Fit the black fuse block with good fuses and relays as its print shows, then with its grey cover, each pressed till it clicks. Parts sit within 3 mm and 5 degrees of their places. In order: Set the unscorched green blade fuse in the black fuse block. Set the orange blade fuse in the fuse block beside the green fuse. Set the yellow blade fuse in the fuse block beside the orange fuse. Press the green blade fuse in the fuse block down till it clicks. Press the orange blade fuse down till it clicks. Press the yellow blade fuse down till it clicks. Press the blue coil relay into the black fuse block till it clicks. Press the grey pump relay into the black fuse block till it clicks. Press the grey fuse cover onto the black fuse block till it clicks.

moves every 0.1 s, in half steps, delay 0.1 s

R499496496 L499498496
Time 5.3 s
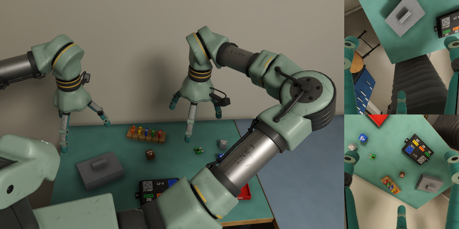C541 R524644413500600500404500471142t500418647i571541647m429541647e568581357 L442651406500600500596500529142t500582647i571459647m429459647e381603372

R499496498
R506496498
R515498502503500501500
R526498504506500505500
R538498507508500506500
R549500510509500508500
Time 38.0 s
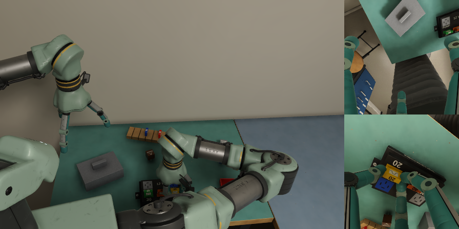C541 R511711398500600504401500488017t500462646i506502647m495502647e576650371 L442651406500600500596500529142t500582647i571459647m429459647e382603372

Rt500482499
Rt500493500
Rt500504501
Rt500508501
Rt500507501
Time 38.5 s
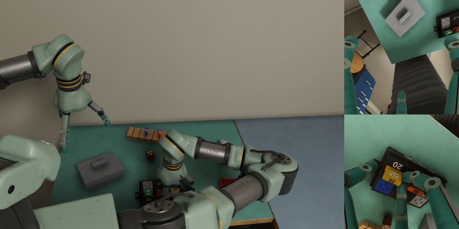C541 R511712398499600503401500488030t500450646i508505647m492505647e576651370 L442651406500600500596500529142t500582647i571459647m429459647e382603372

hold
hold
hold
R499474496497500499500t500504500i496498500m504498500
R497456497496500499500t500505500m505497500
R491450497496500499500t500505500i496498500
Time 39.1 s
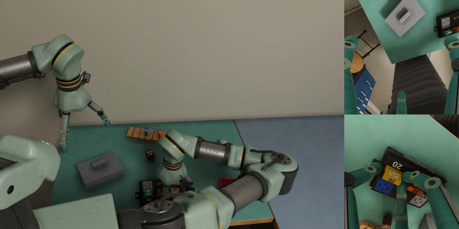C541 R511711398500600503401500488026t500456647i508504647m492504647e576650371 L442651406500600500596500529142t500582647i571459647m429459647e381603372

R484464497496500499500t500505500m502499499
R480480496t500505500
R478490496t500505500
R475496495t500506500i497499499
R477498495t500506500
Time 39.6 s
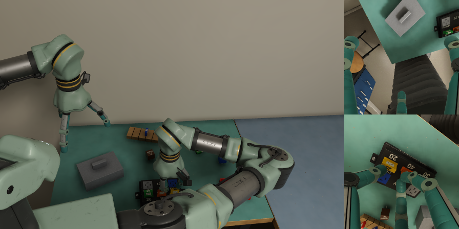C541 R508704397500600500401500488018t500464647i506503648m493503648e574649374 L442651406500600500596500529142t500582647i571459647m429459647e381603372

R477498495t500506500
R477498495t500506500
R477498495t500506500
R477498495t500506500
R478496496t500506500
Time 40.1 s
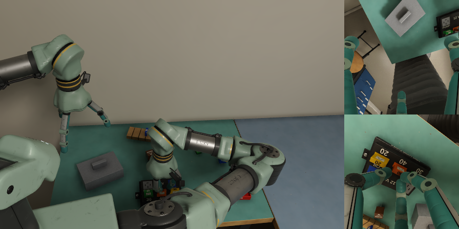C541 R503704397500600500401500488011t500474647i506503648m493503648e570651378 L442651406500600500596500529142t500582647i571459647m429459647e381603372

R477496495t500506500
R477496495t500506500
R477498495t500506500
R478498496t500506500
R479498494t500506500
